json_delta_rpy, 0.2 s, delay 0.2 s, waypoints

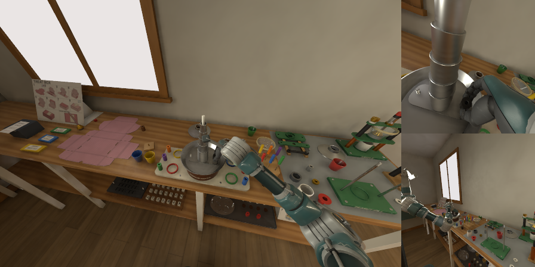R 550 42 102, 3 31 -95, 100 -8 1, 20, tips 15 28 125, 23 63 125, 6 63 125, -10 43 56, -22 41 51. Base. Camera 134 18 607, 73 18 -66, 23 -97 0

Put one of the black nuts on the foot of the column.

{"arm": {"position": {"x": 0.0, "y": -0.4, "z": -2.4}, "rotation": {"roll": -0.1, "pitch": 0.5, "yaw": -5.5}, "grip": 0.05, "thumb": {"thumb_x": 0.5, "thumb_y": 6.6, "thumb_z": -1.7}, "index": {"index_x": 0.0, "index_y": -3.4, "index_z": -1.6}, "middle": {"middle_x": 0.2, "middle_y": -2.4, "middle_z": -1.0}, "ring": {"ring_x": -0.2, "ring_y": -0.2, "ring_z": -0.1}, "little": {"little_x": 0.3, "little_y": 0.0, "little_z": -0.1}}, "base": {"forward": 0.0, "left": -0.5, "turn_left": 0.0}}
